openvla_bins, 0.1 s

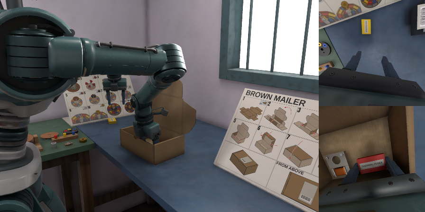R -34 171 1026, 16 91 37, 64 19 -75, 73. L -216 -21 1329, 0 89 45, 100 -3 4, 60. Base. Camera 451, -2 -97 -25

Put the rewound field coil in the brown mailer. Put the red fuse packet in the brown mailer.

128 131 128 128 128 128 196 120 131 145 128 115 125 139 128 128 128
